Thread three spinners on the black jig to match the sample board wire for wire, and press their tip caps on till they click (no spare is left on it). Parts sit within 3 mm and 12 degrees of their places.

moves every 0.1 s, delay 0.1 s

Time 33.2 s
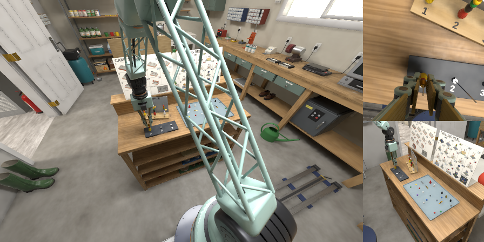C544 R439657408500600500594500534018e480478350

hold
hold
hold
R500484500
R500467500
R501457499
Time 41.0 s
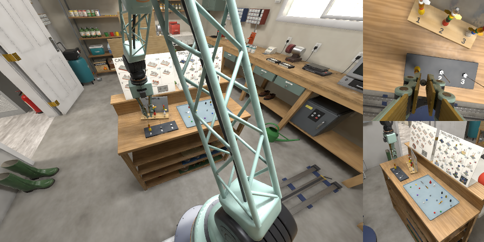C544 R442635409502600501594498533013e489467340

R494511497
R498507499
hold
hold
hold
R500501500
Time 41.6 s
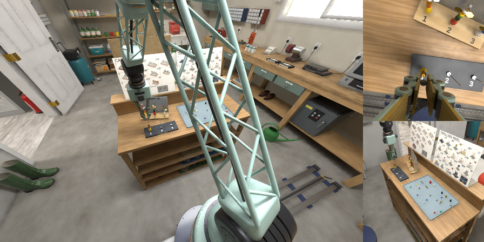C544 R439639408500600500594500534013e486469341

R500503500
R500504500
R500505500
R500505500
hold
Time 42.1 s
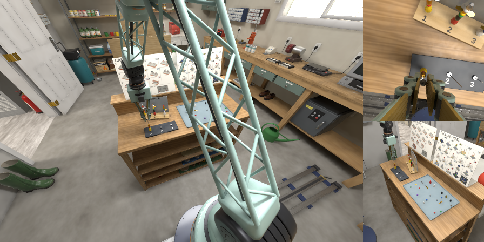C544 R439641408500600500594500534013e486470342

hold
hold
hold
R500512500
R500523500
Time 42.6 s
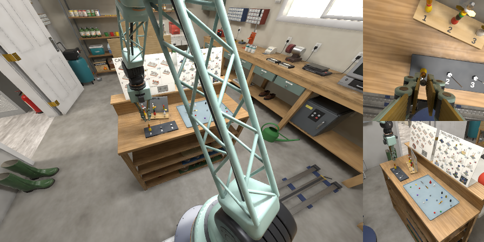C544 R439642408500600500594500534013e485470343

R500525501
R500517500500500500515
R500508500
R500503500
hold
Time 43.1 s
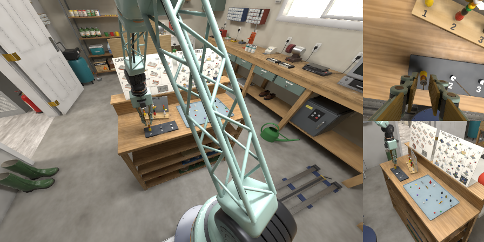C544 R439651408500600499594500534028e482475347

hold
hold
hold
R500484500
R500469500500499500500
R502463501500496500500
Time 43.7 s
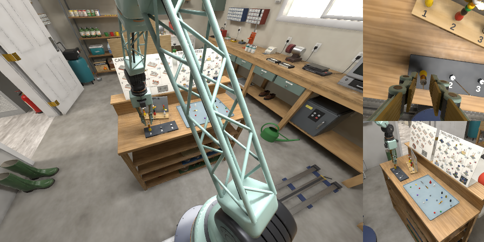C544 R439649408500600500594500534028e483474346

R505470505500493500500
R515478512500488500500
R524485518500484500500
R530494524499483500500
R532498525499482499500
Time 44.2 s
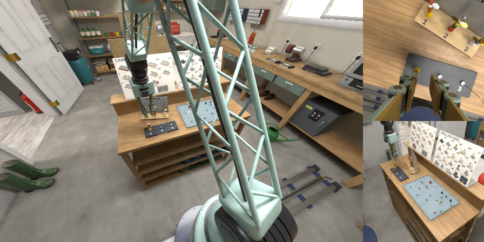C544 R445634412500600501587500550028e491467341

R532500526500482499500
R532501525501482499500
R533501525501482499500
R532501525501482499500
R531502525501482499500
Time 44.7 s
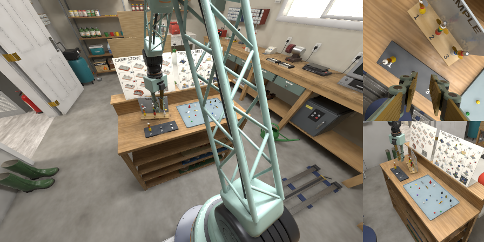C544 R463634426499600499564501577028e501469349

R532504525501482499500
R532507525501483499500
R531510524501483499500
R530513523501482499500
R529516523501482499500
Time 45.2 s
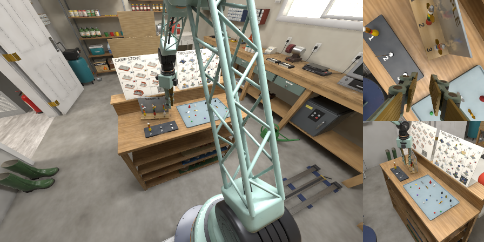C544 R480636440499600499535501594028e510472358

R528518523502482499500
R528520522502482499500
R528521521501482499500
R528521522501482500500
R527521521502482500500
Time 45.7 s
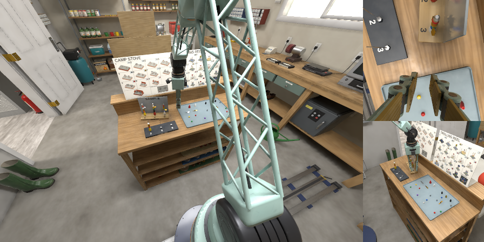C544 R496646452500600499500501600028e517481370

R527522520502482499500
R524525519502483499500
R522528517501483499500
R515529512501486500500
R508527507502490500500
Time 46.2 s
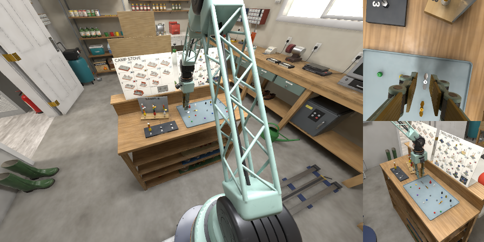C544 R510660462500600498466501594028e524491381

R503522502502494499500
R500515500
R499507499
hold
R499500500
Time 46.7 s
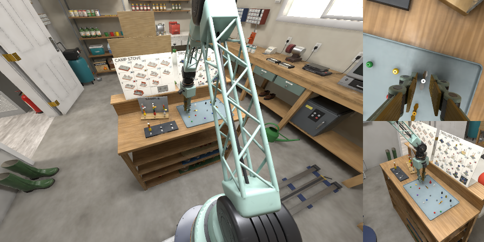C544 R512670464500600499456501590028e524497387

hold
hold
hold
R500506500
R500511500500500500479
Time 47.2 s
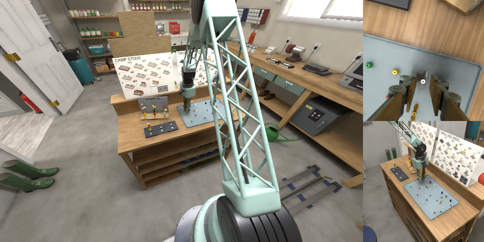C544 R512670464500600500457500590028e524497387

R500509500
hold
hold
hold
hold
R500500500500500500497
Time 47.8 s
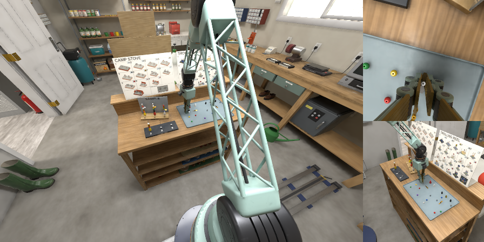C544 R512673464500600500457500590009e524499388

hold
hold
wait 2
R500486500
R499471499
R494463494
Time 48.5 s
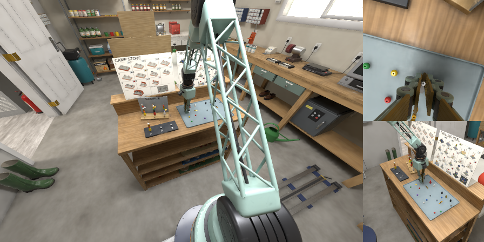C544 R512671464500600500457500590008e524498387

R487464490
R478466483499501500500
R471468477
R466472474
R465473472
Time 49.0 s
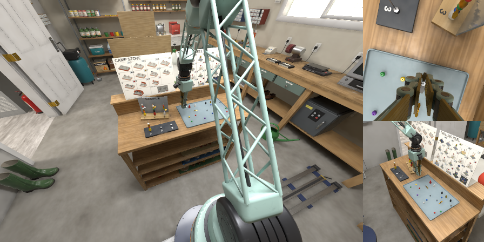C544 R503652457500600501458499591008e520484374

R464474471
R463475471
R462478471
R462482470
R461488468
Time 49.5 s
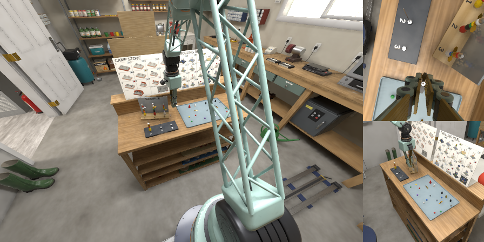C544 R483638442500600501458499591008e510473359

R459493468
R458497468
R458500467498501501500
R458501467
R459501468499500501500
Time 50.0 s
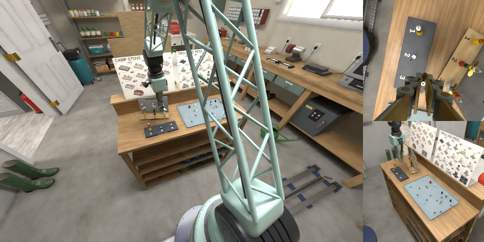C544 R461634424501600501458499591008e499468347

R462501470
R465502472
R472506478
R479510483
R487512490
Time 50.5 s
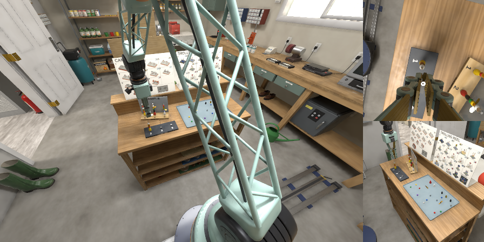C544 R441635409501600501458499591008e489467340

R493511495
R498507499
hold
hold
R501500500
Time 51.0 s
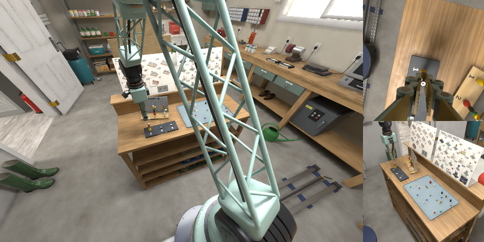C544 R437639406500600500458500591008e485469340

R502501500
R502501501
R501502501
R501503500
R500504500
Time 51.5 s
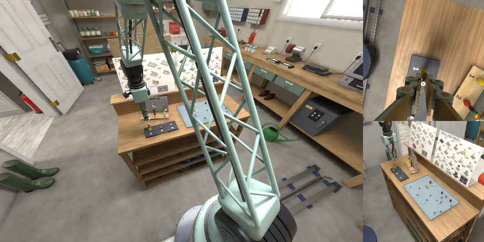C544 R438639407500600500458500591008e486469341

R500505500
R500504500
R500502500
hold
hold
R500508500
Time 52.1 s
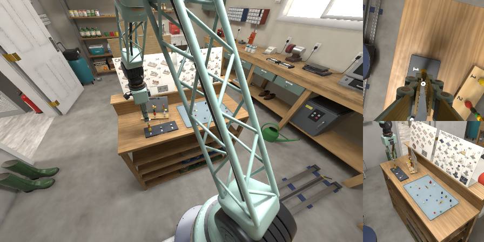C544 R438642407500600500458500591008e485470342

R500515500
R499516501
R500511500500500500519
R500506500
R500503500
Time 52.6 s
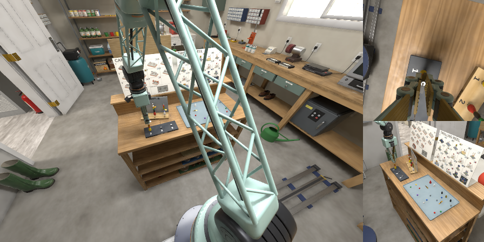C544 R438647407500600500458500591009e483473345

hold
hold
hold
hold
R500485500
R501471500500501500500
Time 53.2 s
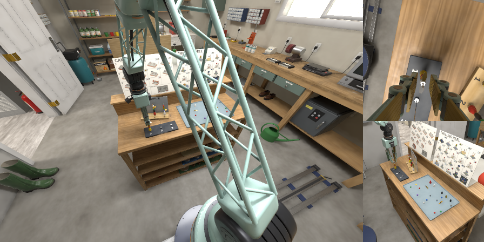C544 R438648407500600500458500591028e483473345

R506467502500505500500
R511475507500510500500
R522484512499514500500
R532489517499516500500
R539497521499517500500
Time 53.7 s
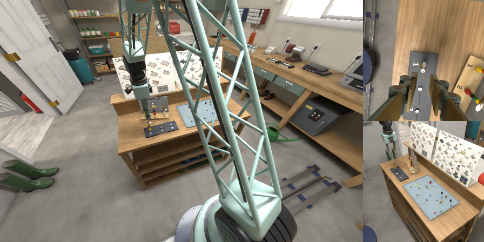C544 R443634409500600501471499596028e491466340

R540500521500518499500
R540501521500518499500
R540501521500518499500
R540501521501518499500
R539501521501517498500
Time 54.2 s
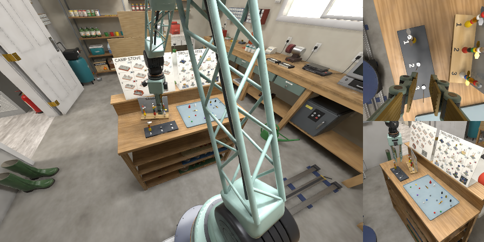C544 R465634420499600499505501600028e503466346

R539501521500517498500
R539503521500518498500
R540506520501518499500
R539509520501518499500
R538512520501518498500
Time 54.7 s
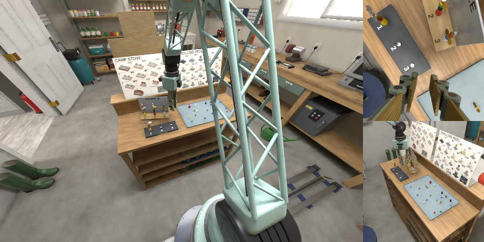C544 R487635432499600499538501593028e514467353

R537515520501517498500
R536518519501517499500
R535520519501518499500
R534521518501518498500
R535522518501518498500
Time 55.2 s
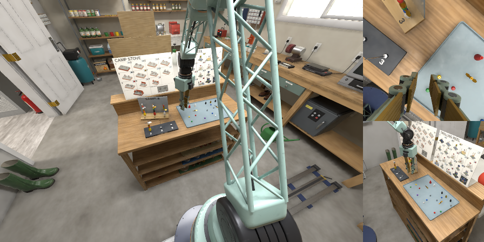C544 R505642441499600499564502577028e524473363

R535522519501517499500
R534523518501517499500
R531525516501517499500
R527527515502517499500
R519528510502514498500
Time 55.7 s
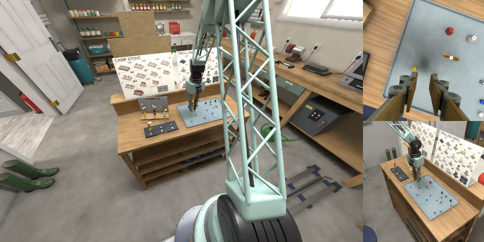C544 R526656452499600498588502548028e534483375

R510526505501510498500
R503521502501505499500
R501515501
R500508499
hold
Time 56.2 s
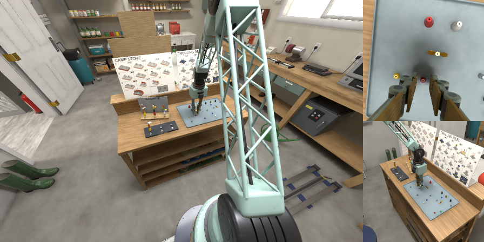C544 R531669455499600499594501533028e536491383

R499499500
hold
hold
hold
R500508500
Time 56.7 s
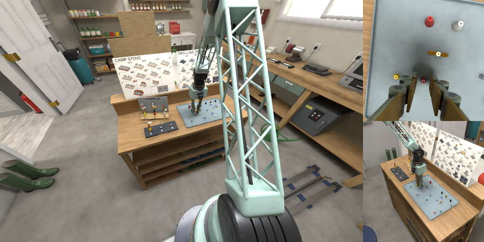C544 R531669455500600500594500534028e536491383

R500514500500500500482
R500511500
hold
hold
hold
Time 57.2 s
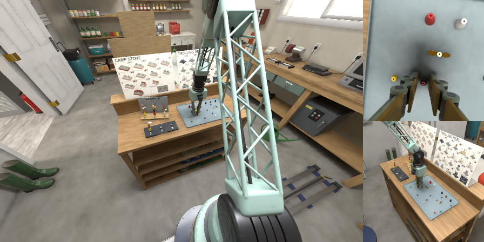C544 R531673455500600500594500534019e536493385

R500501500
hold
R500501500500500500496
R500501500500500500504
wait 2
R500486500
R499470500
R491461495
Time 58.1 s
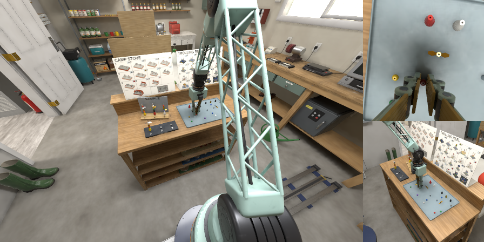C544 R531669454500600500594500534013e536492383

R482464491
R471466485
R462468481
R457472478499500500500
R456474477
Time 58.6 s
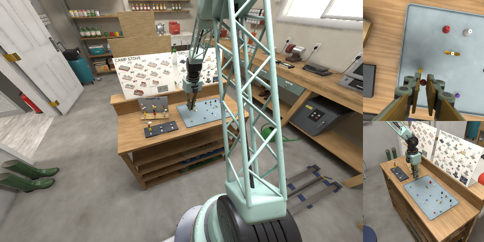C544 R517650448500600501594499534013e529478370

R456473477
R455475477
R454479476
R453483476
R452489476
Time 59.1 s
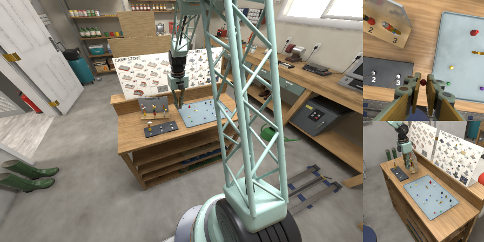C544 R492636435501600501594499534013e517469355

R451494475
R450498474
R450500474
R449501474
R450501474
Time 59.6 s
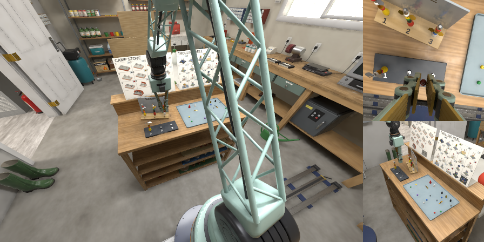C544 R468634423501600501594498534013e503466346

R453502475
R456503478
R463506482
R472509485
R483511491
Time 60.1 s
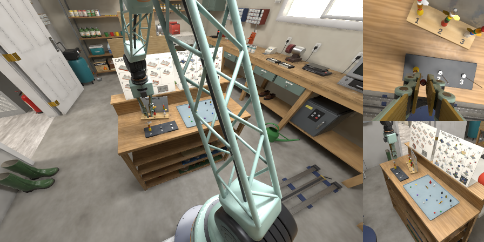C544 R442635410502600501594498534013e490467340

R492511496
R497508499
hold
hold
hold
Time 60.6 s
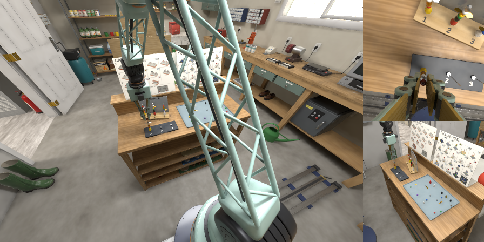C544 R439639408500600500594500534013e486469341

R500502500
R500504500
R500505500
R500505500
R500504500
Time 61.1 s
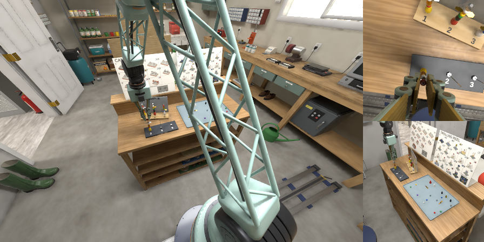C544 R439640408500600500594500534013e486470342

hold
hold
hold
R500508500
R500516500500500500515
R500513500
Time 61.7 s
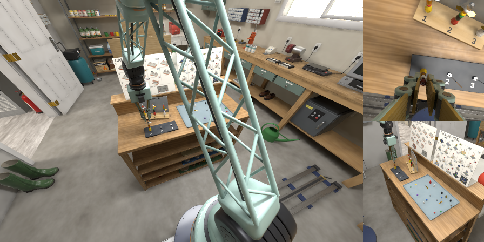C544 R439642408500600500594500534013e485471343

hold
hold
hold
hold
hold
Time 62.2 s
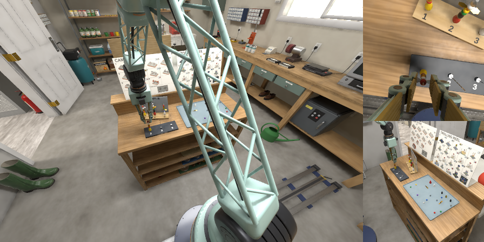C544 R439646408500600500594500534028e484472345

R500486501500500500506
R501473502
R508470507
R516479515
R527489526
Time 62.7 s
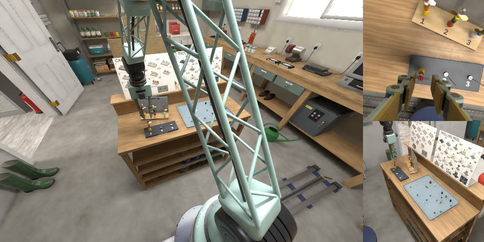C544 R441636410500600501594500534034e488468341

R535495534
R538500539
R539501538
R540501538
R539502538
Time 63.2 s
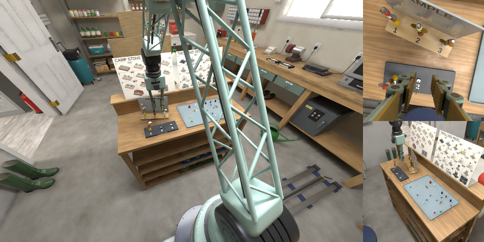C544 R460633429499600499594501534034e499470349

R539504538
R539507537
R538511537
R537514537
R537518536
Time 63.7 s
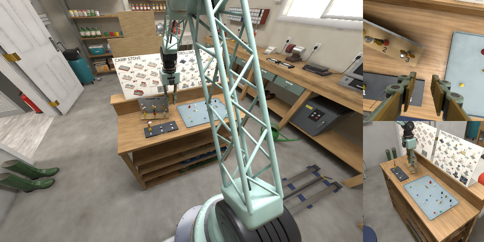C544 R482637449499600498594502534034e510476362

R536521535
R536522535
R536522535
R536522535
R535522534
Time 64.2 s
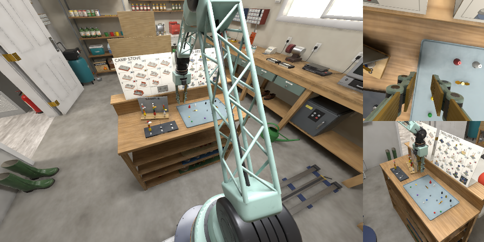C544 R502648468499600498594502534034e519488378

R532523532
R529523529
R523524523
R517522516
R508519509
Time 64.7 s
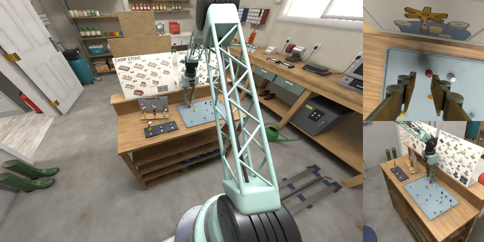C544 R518660483499600498594502534034e528502391

R503515504
R501508501
hold
hold
hold
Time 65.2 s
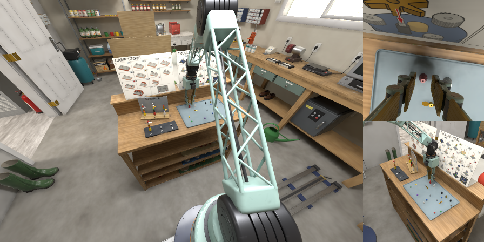C544 R519665485500600500594500534034e529506394

R499510501
R499519501
R500521500
R500513499
R500506500
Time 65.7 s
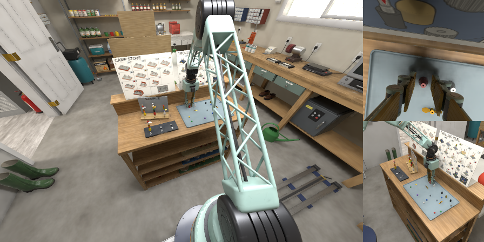C544 R519672485500600499594500534034e529510396

hold
hold
R500499500500500500479
hold
hold
